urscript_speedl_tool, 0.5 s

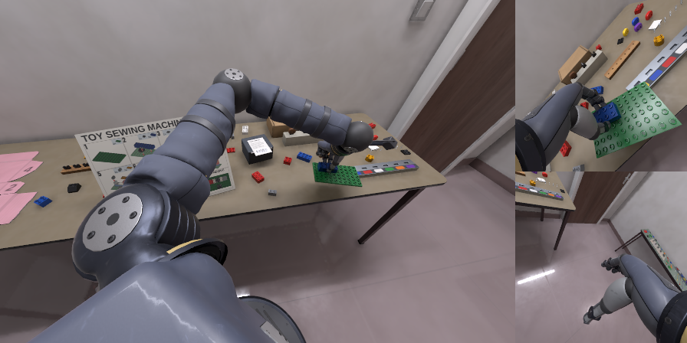R 556 245 -165, 0 100 0, 72 0 69, 96, tips 15 -12 123, 21 106 124, 4 106 125, -13 107 122, -28 104 102. L 257 431 450, 0 100 1, -8 1 -100, 26, tips 14 -26 124, 24 -66 125, 6 -67 125, -10 -43 56, -22 -42 51. Base. Head 46 46. Camera 550, 0 72 70, 100 0 0

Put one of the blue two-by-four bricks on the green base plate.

speedl(in_tool([-0.002, -0.002, 0.000, 0.00, 0.00, 0.00]), a=5) # right
rq_move(0) # right
set_thumb([0.000, 0.000, 0.000]) # right
set_index([0.000, 0.000, 0.000]) # right
set_middle([0.000, 0.000, 0.000]) # right
set_ring([0.000, 0.000, 0.000]) # right
set_little([0.000, 0.000, 0.000]) # right
speedl(in_tool([0.002, 0.001, -0.001, 0.00, 0.00, 0.00]), a=5) # left
rq_move(228) # left
set_thumb([0.000, 0.000, 0.000]) # left
set_index([0.000, 0.000, 0.000]) # left
set_middle([0.000, 0.000, 0.000]) # left
set_ring([0.000, 0.000, 0.000]) # left
set_little([0.000, 0.000, 0.000]) # left
set_base([0.000, 0.000, 0.308])
set_head([0.00, 0.00])
